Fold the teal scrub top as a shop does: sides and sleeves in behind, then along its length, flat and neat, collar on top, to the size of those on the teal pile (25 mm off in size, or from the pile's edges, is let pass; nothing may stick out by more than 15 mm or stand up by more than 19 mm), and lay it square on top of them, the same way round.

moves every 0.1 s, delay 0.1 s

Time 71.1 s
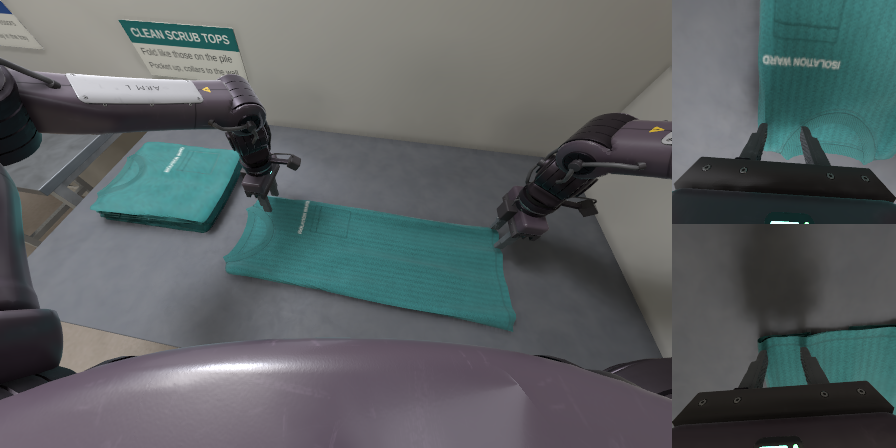C557 R602634326500600500480500402046e619520266 L456634354500600500480500402046e411532303 E500557

R499512499 L500513498
R498508499 L499509499
R499504499 L499506499
R499502499
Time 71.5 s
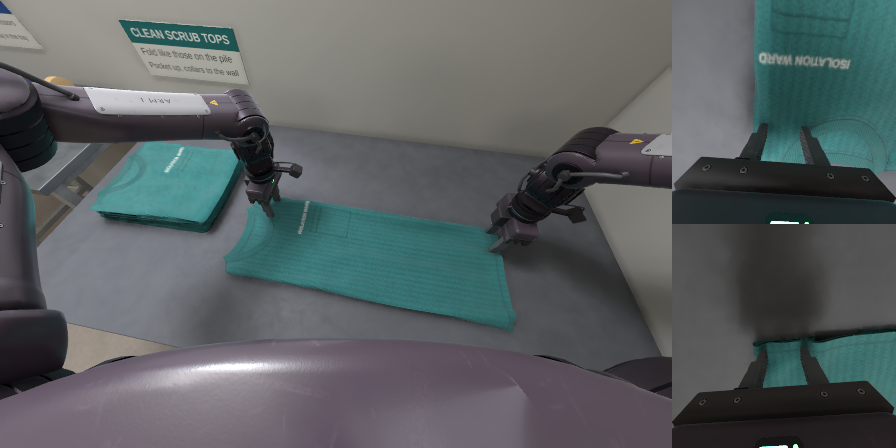C557 R601639326500600500480500402046e618523269 L456639354500600500480500402046e412535305 E500557

hold
hold
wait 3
L500499500
hold
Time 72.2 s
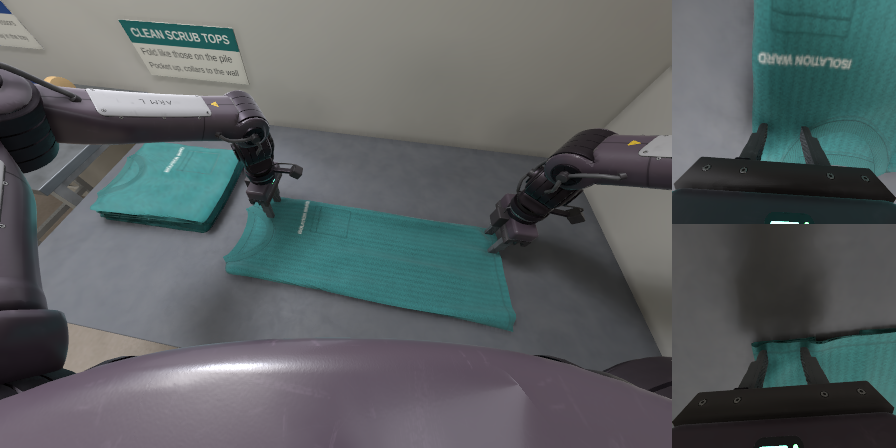C557 R601640326500600500480500402045e618523269 L456640354500600500480500402046e412535305 E500557

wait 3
L499500499
R500500499 L499502499
L499504499
R499501499 L499505499
